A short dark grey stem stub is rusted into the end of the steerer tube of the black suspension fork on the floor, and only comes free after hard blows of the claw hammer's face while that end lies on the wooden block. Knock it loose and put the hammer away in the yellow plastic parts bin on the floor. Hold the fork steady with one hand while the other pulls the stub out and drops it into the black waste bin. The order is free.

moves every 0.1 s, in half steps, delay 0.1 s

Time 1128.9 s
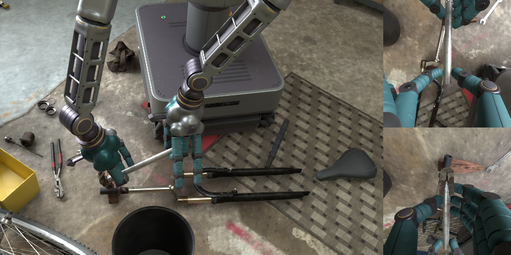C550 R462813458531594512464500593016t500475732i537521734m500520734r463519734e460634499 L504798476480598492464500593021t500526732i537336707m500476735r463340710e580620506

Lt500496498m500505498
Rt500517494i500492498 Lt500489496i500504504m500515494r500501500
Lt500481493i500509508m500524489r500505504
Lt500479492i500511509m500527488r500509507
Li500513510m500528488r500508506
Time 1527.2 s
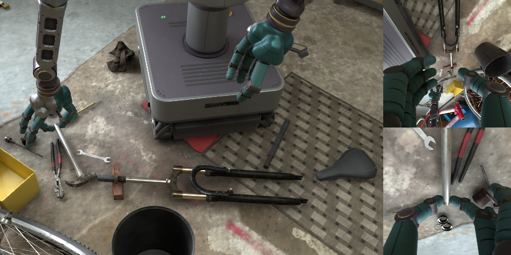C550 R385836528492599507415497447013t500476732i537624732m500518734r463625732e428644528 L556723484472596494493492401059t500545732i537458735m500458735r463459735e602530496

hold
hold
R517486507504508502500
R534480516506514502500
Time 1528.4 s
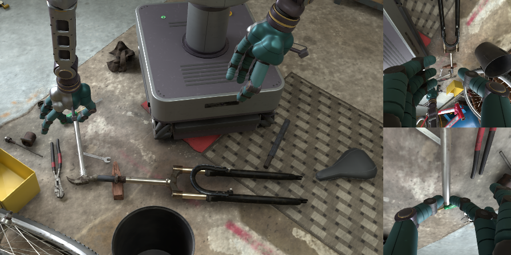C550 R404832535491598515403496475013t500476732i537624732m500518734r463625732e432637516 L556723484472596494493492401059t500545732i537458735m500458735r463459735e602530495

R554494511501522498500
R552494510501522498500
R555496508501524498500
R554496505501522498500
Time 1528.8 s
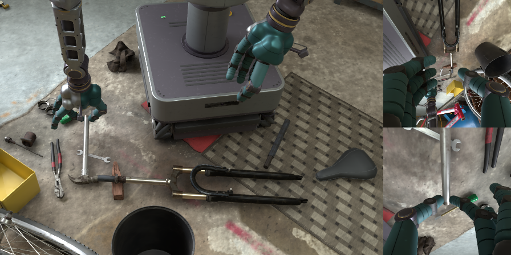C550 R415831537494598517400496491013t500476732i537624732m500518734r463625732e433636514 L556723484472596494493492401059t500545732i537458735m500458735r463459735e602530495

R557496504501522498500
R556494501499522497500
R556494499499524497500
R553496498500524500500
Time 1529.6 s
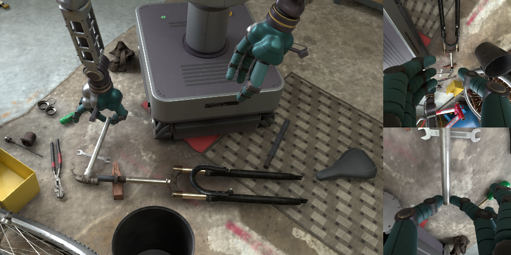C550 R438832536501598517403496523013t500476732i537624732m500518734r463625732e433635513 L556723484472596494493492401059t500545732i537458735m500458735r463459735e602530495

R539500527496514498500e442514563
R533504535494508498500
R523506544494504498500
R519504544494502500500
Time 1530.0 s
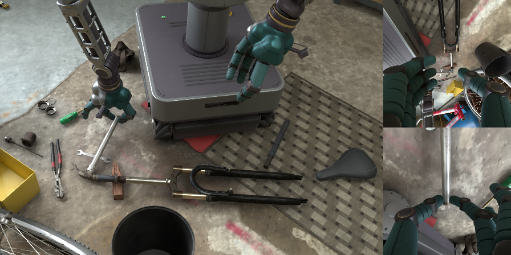C550 R445833541501599516405496531013t500476732i537624732m500518734r463625732e425637523 L556723484472596495493492401059t500545732i537458735m500458735r463459735e602530495

R514504540
R509502530496502498500
R504500517 L502498501
R501496507
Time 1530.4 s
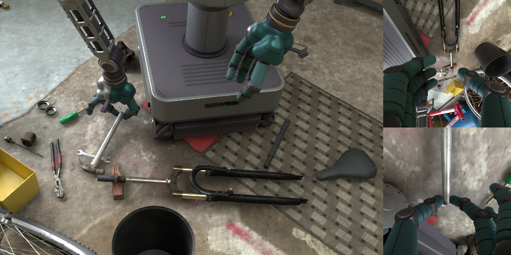C550 R448834548501599514405496532013t500476732i537624732m500518734r463625732e418641535 L556723484472596494493492401059t500545732i537458735m500458735r463459735e602530495

hold
hold
R501500507497500501500
R505504513496500500500
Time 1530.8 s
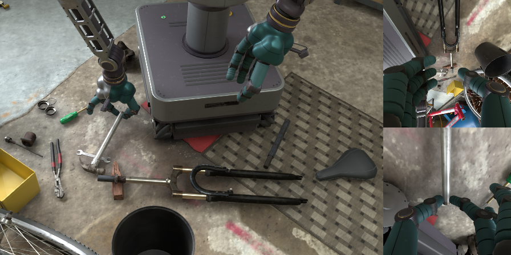C550 R448834549501599514405497532013t500476732i537624732m500518734r463625732e417641536 L556723484472596494493492401059t500545732i537458735m500458735r463459735e602530495

R507512520493500501500
R505518519490500503500
R507520516488500504500
R504520512488500504500
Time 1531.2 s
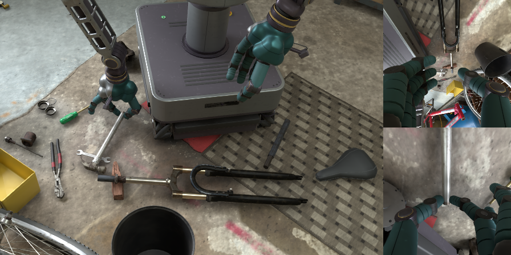C550 R449838552500600509405497532013t500476732i537624732m500518734r463625732e415645545 L556723484472596494493492401059t500545732i537458735m500458735r463459735e602530495

R504516506490500503500
R502514505492500503500t500514495m500478491
R500506500t500505498m500492497
R500502500t500499500m500501500
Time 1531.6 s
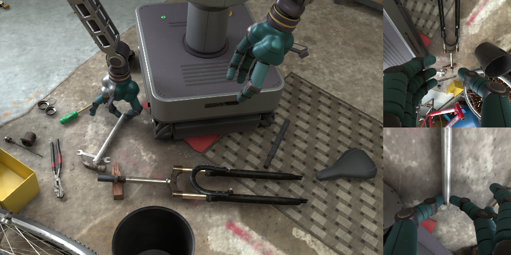C550 R449842553498600504405497532014t500476732i537624732m500518734r463625732e415649555 L556723484472596494493492401059t500545732i537458735m500458735r463459735e602530495

Rt500499500m500501500
Rt500498500m500501500
Rt500498500m500502500
Rt500494500i500507497m500507500r500507497
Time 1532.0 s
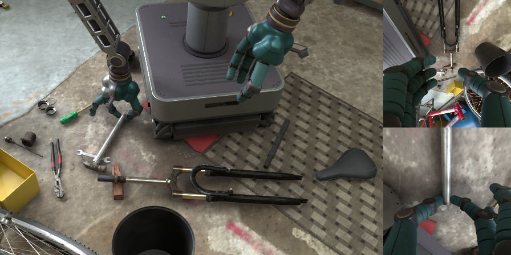C550 R449842553498600503405497532018t500474732i537624732m500520735r463625732e415650557 L556723484472596494493492401059t500545732i537458735m500458735r463459735e602531495

Rt500494500i500523488m500508500r500521488
Rt500497500i500527485m500506500r500522488
Ri500525484r500522487
Rt500501500i500519486r500518487
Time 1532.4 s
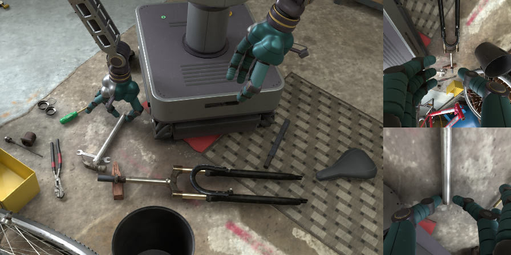C550 R449842553498600503405497532031t500469732i537647720m500527735r463644722e415650557 L556723484472596494493492401059t500545732i537458735m500458735r463459735e602531495

Ri500513490r500515488
Ri500508493r500510491
Rr500507494
hold
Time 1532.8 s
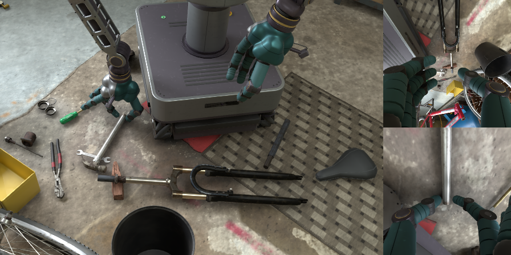C550 R449842553498600503405497532030t500469732i537662708m500528735r463662708e415650557 L556723484472596494493492401059t500545732i537458735m500458735r463459735e602531495

hold
Ri500501499
hold
R500498500
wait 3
R499474497t500499500m500501500
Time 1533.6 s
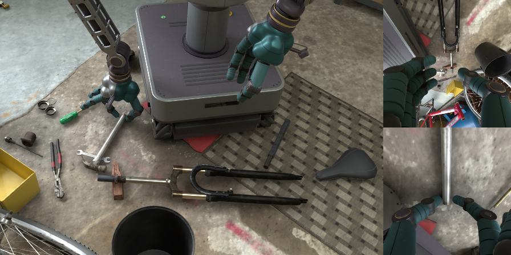C550 R449842553498600503405497532030t500469732i537664706m500528735r463664706e415650557 L556723484472596494493492401059t500545732i537458735m500458735r463459735e602531495

R497448492
R493424486497498501500
R490420477498494499500
R482432460498486499500
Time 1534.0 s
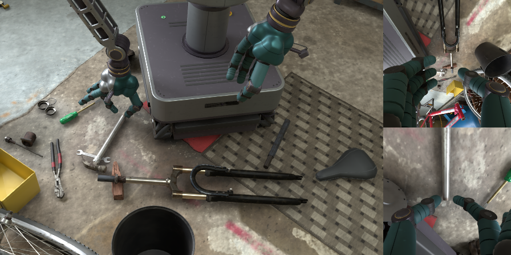C550 R448832551497600502405496531032t500469732i537664706m500528735r463664707e409644556 L556723484472596495493492401059t500545732i537458735m500458735r463459735e602531495

R474454442500476500500
R468472431499468502500
R461482421498464504500e517466416
R459484421498462504500
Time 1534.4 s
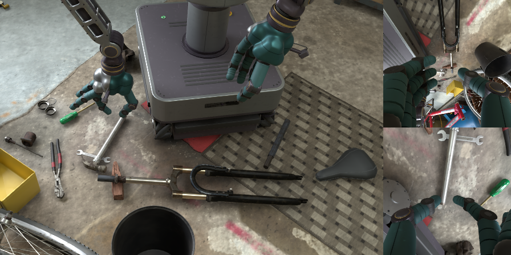C550 R443823539496600500401496514032t500469732i537664706m500529735r463664707e405634545 L556723484472596494493492401059t500545732i537458735m500458735r463459735e602531495

R460484419497462503500
R464484418497462503500
R461486421498462504500
R464490425498462504500
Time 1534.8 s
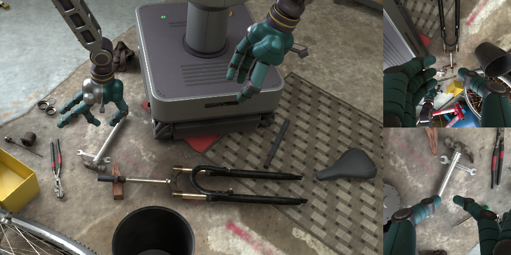C550 R435821522495600496401494487032t500469732i537664706m500529735r463664707e408628531 L556723484472596494493492401059t500545732i537458735m500458735r463459735e602530495

R463496427497464503500
R463504433497464503500
R463510437498464506500
R470516442496464505500
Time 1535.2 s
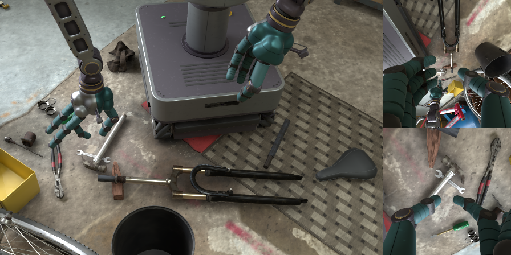C550 R427821508495600493408493461032t500469732i537664706m500529735r463664707e415625520 L556723484472596494493492401059t500545732i537458735m500458735r463459735e602530495

R473516446496466505500
R473516454496470505500
R478512459496476505500
R482510471496480505500
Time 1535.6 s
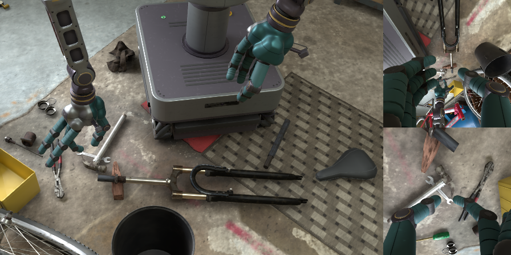C550 R422825496495599490420490441032t500469732i537664706m500529735r463664707e421628516 L556723484472596494493492401059t500545732i537458735m500458735r463459735e602530495

R487506479497486503500
R492500488497492503500
hold
R502496501499500502500
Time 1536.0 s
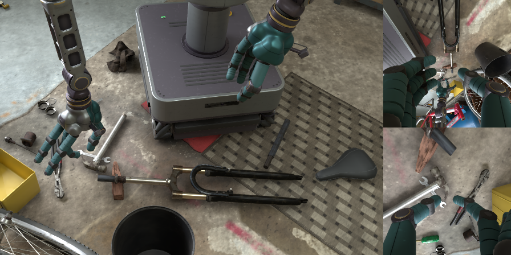C550 R419827492495599488426488433032t500469732i537664706m500529735r463664707e424630516 L556723484472596494493492401059t500545732i537458735m500458735r463459735e602530495

hold
hold
hold
R497514497501504498500t500501500m500499500
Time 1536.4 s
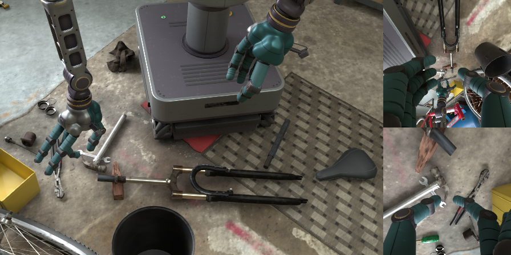C550 R419827492494599488426488434032t500469732i537664706m500529735r463664707e424630516 L556723484472596494493492401059t500545732i537458735m500458735r463459735e602530495

R494530493503506497500t500504499i500497503m500494498r500497503
R492542493504506495500t500503500i500501500m500498500r500501500
R493538491503504497500t500503499i500499501m500496499r500499501
R493538495t500507498i500492506m500491497r500496504
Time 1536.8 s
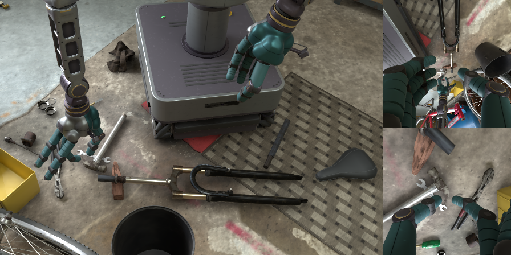C550 R418834491497600491423492436026t500471732i537664707m500525734r463664707e429637518 L556723484472596494493492401059t500545732i537458735m500458735r463459735e602530495

R496536494499502502500t500501500i500499500m500498500r500501499
R496530498t500504499i500497503m500496499r500499500
R499520497t500498501i500506495m500505502r500504496
R500510500t500497501
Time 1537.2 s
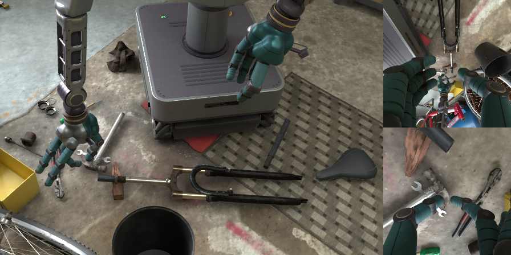C550 R418842490499600492423494437018t500474731i537661709m500521733r463661710e438648523 L556723484472596494493492401059t500545732i537458735m500458735r463459735e602530495

hold
R500496500t500498501m500502501
hold
hold
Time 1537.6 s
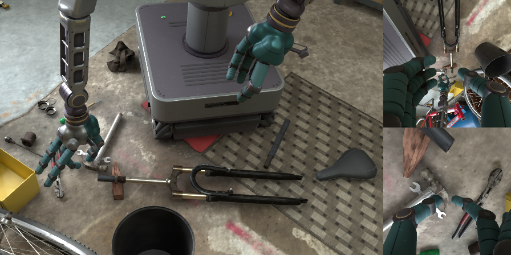C550 R418843490497600491423492437025t500472732i537664706m500525734r463664707e440650525 L556723484472596494493492401059t500545732i537458735m500458735r463459735e602530495

Rt500501500
hold
R501494503
hold
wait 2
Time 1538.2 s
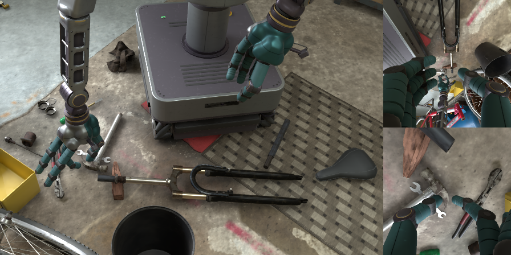C550 R418843490497600491423492437025t500472732i537664706m500525735r463664707e440649524 L556723484472596494493492401059t500545732i537458735m500458735r463459735e602530495

Rt500503500m500497500
Rt500505500m500495500
Rt500505500m500495500
Rt500505500m500495500
Rt500499500m500495500
Rt500499500m500495500
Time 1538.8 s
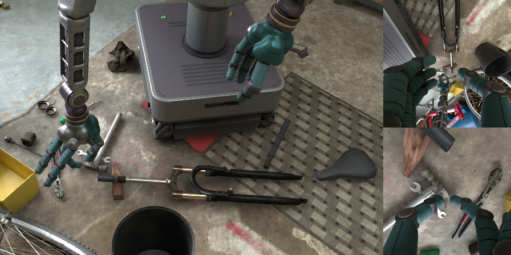C550 R418843490497600491423492437016t500476732i537664706m500520735r463664707e440650524 L556723484472596494493492401059t500545732i537458735m500458735r463459735e602530495

Rm500495500
Rm500495500
Rm500495500
Rt500504499i500499501m500495498r500499501
Rt500509497i500493506m500489495r500492507
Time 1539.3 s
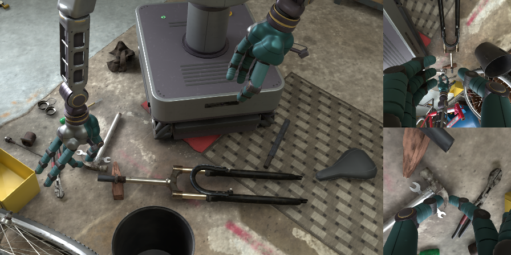C550 R418842490497600491423492437011t500475732i537664706m500514735r463664707e440649524 L556723484472596494493492401059t500545732i537458735m500458735r463459735e602530495

Rt500513495i500490508m500484492r500490508
Ri500490508r500490508
Rt500513495i500490508m500482492r500490508
Rt500514494i500490507m500480490r500490507
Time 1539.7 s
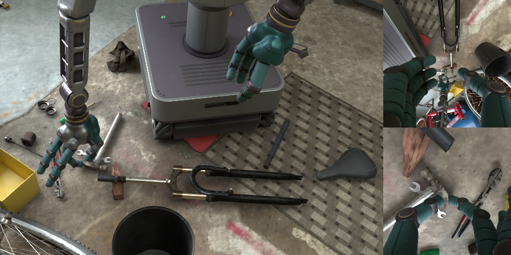C550 R418843490497600491423492437007t500478732i537655713m500513734r463655714e440650525 L556723484472596494493492401059t500545732i537458735m500458735r463459735e602530495

Rt500516494i500489507m500477489r500489507
Rt500517493i500489507m500474487r500489507
Rt500517493i500489507r500489507
Rt500509497i500498502m500487494r500497502
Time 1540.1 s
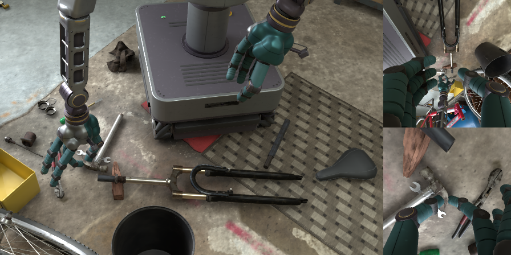C550 R418843490497600491423492437006t500478731i537643722m500512734r463642723e440650525 L556723484472596494493492401059t500545732i537458735m500458735r463459735e602530495

Rt500499500i500506496m500500501r500506496
Rm500501500r500508495
Rt500498500m500501500
Rt500498500m500502499
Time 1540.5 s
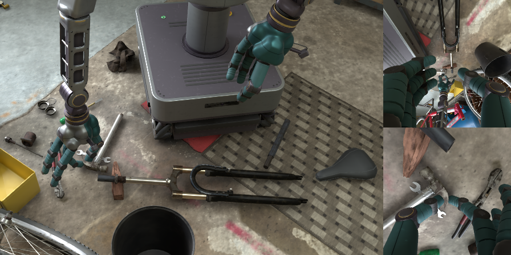C550 R418843490497600491423492437009t500477732i537644722m500514735r463643722e440650525 L556723484472596494493492401059t500545732i537458735m500458735r463459735e602530495

Rt500497499m500502499
Rt500496499m500503499
Rt500497500
Rt500499501i500507496m500506501r500507495
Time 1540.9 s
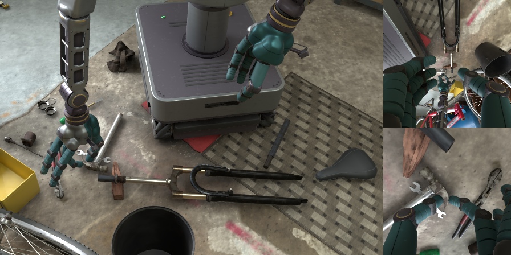C550 R418843490497600491423492437015t500473731i537646720m500516733r463645721e440650524 L556723484472596494493492401059t500545732i537458735m500458735r463459735e602530495

Rt500501501i500512491r500513491
R500496504t500502501i500514490r500515489
R498498510500504500500t500502500i500511491m500502500r500512491
R497498512t500505500i500508493m500496500r500508493
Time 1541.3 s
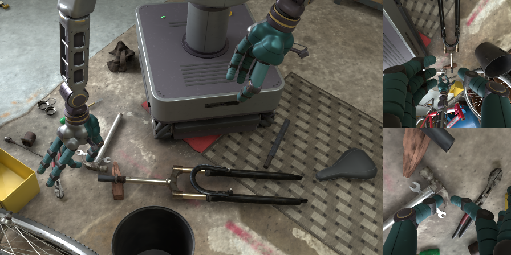C550 R418843490497600491423492437019t500474732i537659711m500521734r463658712e440649524 L556723484472596494493492401059t500545732i537458735m500458735r463459735e602530495

Rt500505500
Rt500505500i500502498r500502498
Rt500505500m500496500
Rt500505500m500496500
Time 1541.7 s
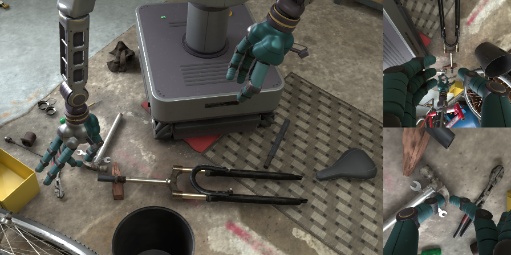C550 R417843491497600491422492438011t500479732i537664706m500518734r463662709e439650525 L556723484472596494493492401059t500545732i537458735m500458735r463459735e602530495

Rt500505500m500496500
Rt500503498i500499501m500495498r500502498
Rt500510495i500494506m500485493r500498501
Rt500516492i500490508m500475487r500494505
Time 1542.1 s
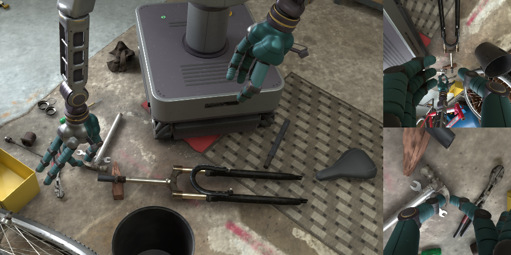C550 R417843491497600491422492438007t500481732i537664707m500516735r463661710e439650525 L556723484472596494493492401059t500545732i537458735m500458735r463459735e602530495

Rt500518492i500490508m500473487r500490508
Rt500518492i500490508r500492506
Ri500490507r500493505
Ri500489507r500496503
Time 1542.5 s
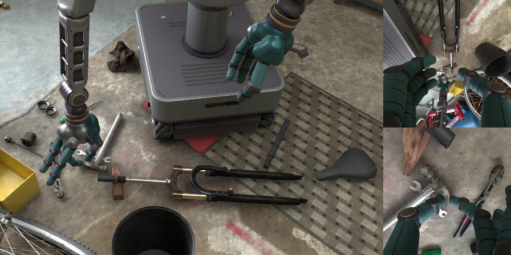C550 R417843491497600491422492438004t500482731i537652716m500514733r463646722e440650525 L556723484472596494493492401059t500545732i537458735m500458735r463459735e602530495

Ri500489507r500499501
Ri500489507
Ri500489506
Ri500489506
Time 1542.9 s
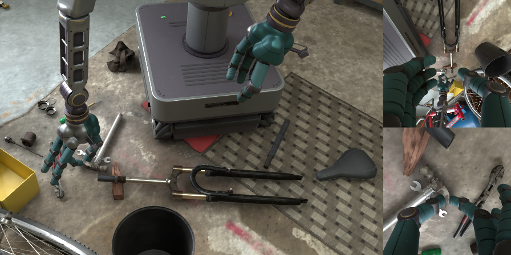C550 R417843491497600491422492438004t500482731i537638726m500514733r463642724e440650525 L556723484472596494493492401059t500545732i537458735m500458735r463459735e602530495

R500494500i500491505r500499500
R498494499i500491504
Rr500498501
Rr500494503
